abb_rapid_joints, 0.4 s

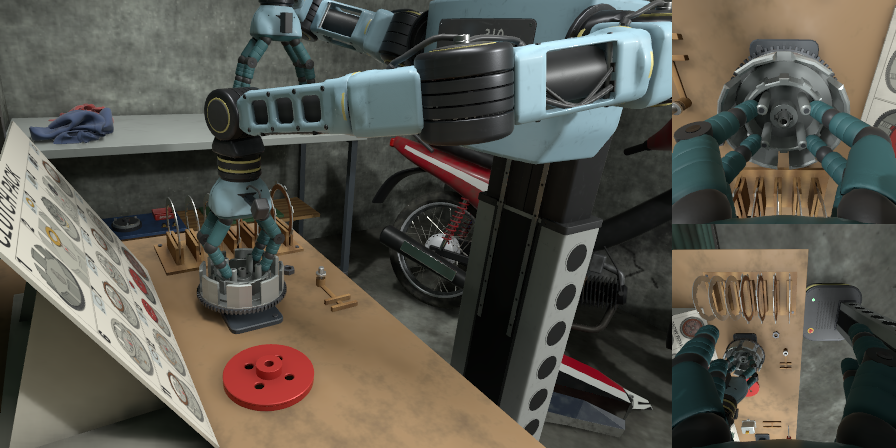R joints 113 72 -87 128 -68 105 59, 349 -252 300, 0 0 -100, -100 0 0, 112, tips 19 -66 131, 19 66 131, -19 66 131, -19 -66 131. L joints 82 1 -98 68 -94 79 67, 485 -54 68, 0 -1 -100, 100 -1 0, 42, tips 19 29 130, 19 -29 131, -19 -29 131, -19 29 131. Torso joints 705. Base. Camera 689 562 391, -47 -80 -37, -87 49 6
T_ROB_R: MoveAbsJ [113.1,71.7,-86.9,127.9,-68.5,104.7,59.1], vmax, fine, tool0;
T_ROB_R: g_MoveTo 111.7;
T_ROB_R: Set_thumb [18.6,-66.0,131.1];
T_ROB_R: Set_index [18.6,65.9,131.1];
T_ROB_R: Set_middle [-18.6,65.9,131.1];
T_ROB_R: Set_ring [-18.6,-65.9,131.1];
T_ROB_L: MoveAbsJ [82.1,1.2,-97.7,67.6,-94.2,79.4,66.9], vmax, fine, tool0;
T_ROB_L: g_MoveTo 41.6;
T_ROB_L: Set_thumb [18.8,28.7,130.4];
T_ROB_L: Set_index [18.6,-29.1,130.7];
T_ROB_L: Set_middle [-18.6,-29.0,130.7];
T_ROB_L: Set_ring [-18.6,29.0,130.6];
Set_torso [705.4];
Set_base [0.0,0.0,0.0];

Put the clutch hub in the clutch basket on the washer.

T_ROB_R: MoveAbsJ [113.0,71.7,-86.9,127.8,-68.5,104.7,59.1], vmax, fine, tool0;
T_ROB_R: Set_thumb [18.6,-65.8,131.2];
T_ROB_R: Set_index [18.6,65.7,131.2];
T_ROB_R: Set_middle [-18.6,65.7,131.2];
T_ROB_R: Set_ring [-18.6,-65.7,131.2];
T_ROB_L: MoveAbsJ [82.0,1.3,-97.8,67.7,-94.3,79.3,67.0], vmax, fine, tool0;
T_ROB_L: g_MoveTo 51.2;
T_ROB_L: Set_thumb [18.8,33.9,130.6];
T_ROB_L: Set_index [18.6,-34.1,130.8];
T_ROB_L: Set_middle [-18.6,-34.1,130.9];
T_ROB_L: Set_ring [-18.6,34.2,130.8];
Set_base [0.1,-0.1,0.0];
